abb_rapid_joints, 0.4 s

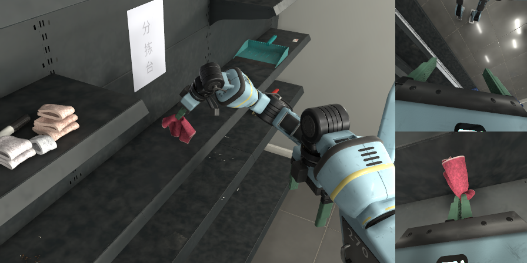R joints 124 75 -70 90 -116 105 -132, 478 -602 1259, 41 -39 -82, 70 72 0, 4. L joints 149 6 -77 82 -50 110 -93, 325 -21 1347, 0 0 -100, 0 100 0, 110. Torso joints 470. Camera 735 515 1949, -23 -80 -55, -96 27 1
T_ROB_R: MoveAbsJ [124.2,75.0,-70.3,90.1,-115.9,104.6,-131.8], vmax, fine, tool0;
T_ROB_R: g_MoveTo 4.0;
T_ROB_L: MoveAbsJ [148.7,6.4,-76.6,81.5,-50.3,109.8,-92.8], vmax, fine, tool0;
T_ROB_L: g_MoveTo 110.0;
Set_torso [470.2];

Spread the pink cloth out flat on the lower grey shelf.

T_ROB_R: MoveAbsJ [124.0,73.9,-70.4,84.8,-117.3,103.0,-135.3], vmax, fine, tool0;
T_ROB_R: g_MoveTo 2.8;
